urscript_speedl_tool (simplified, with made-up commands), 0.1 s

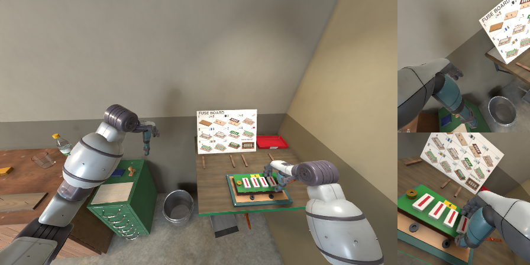R 379 610 391, 0 100 -1, -6 1 100, 63, tips 21 17 153, 34 100 155, 9 100 154. L -251 474 531, 0 100 0, -8 0 -100, 119, tips 21 13 152, 30 -130 154, 6 -130 154. Base. Camera 684, 0 61 80, 100 0 0

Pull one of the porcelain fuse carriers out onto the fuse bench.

right: speedl(in_tool([0.000, 0.000, 0.000, 0.00, 0.00, 0.00]), a=5)
right: rq_move(141)
right: set_thumb([0.000, 0.016, 0.000])
right: set_index([0.000, -0.015, 0.000])
right: set_middle([0.000, -0.014, -0.001])
left: speedl(in_tool([0.000, 0.000, 0.000, 0.00, 0.00, 0.00]), a=5)
left: rq_move(0)
left: set_thumb([0.000, 0.000, 0.000])
left: set_index([0.000, 0.000, 0.000])
left: set_middle([0.000, 0.000, 0.000])
set_base([0.000, 0.000, 0.00])
